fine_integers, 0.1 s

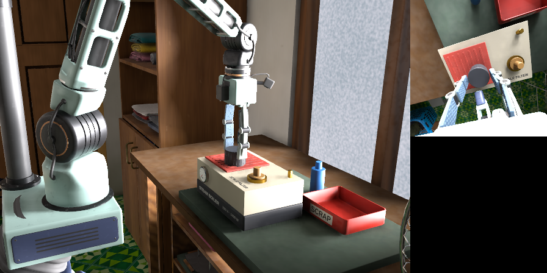R 434 22 173, 0 1 -100, -3 -100 -1, 62. Base. Camera -77 -858 494, 42 87 -28, 90 -43 0
43436,2237,17266,-31279,487,58,6177,0,0,0

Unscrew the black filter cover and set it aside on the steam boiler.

43407,2186,17316,-31296,490,53,7005,-1,2,0
